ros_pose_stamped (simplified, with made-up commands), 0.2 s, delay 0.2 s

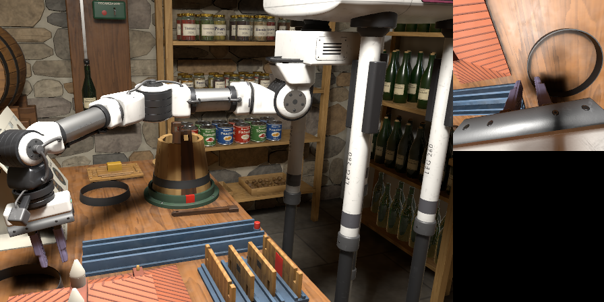R 842 211 74, -14 0 -99, 99 0 -14, 26. Base. Camera 770 980 502, -33 -90 -29, -94 34 2
pose: {position: {x: 0.8422, y: 0.2115, z: 0.0744}, orientation: {x: -0.705, y: -0.706, z: 0.049, w: 0.047}}
gripper: {position: 0.0260}
base: {forward: 0.0000, left: 0.0000, turn_left: 0.000}

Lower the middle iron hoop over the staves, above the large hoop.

pose: {position: {x: 0.8355, y: 0.2113, z: 0.0269}, orientation: {x: -0.705, y: -0.706, z: 0.049, w: 0.048}}
base: {forward: -0.0002, left: 0.0000, turn_left: 0.000}
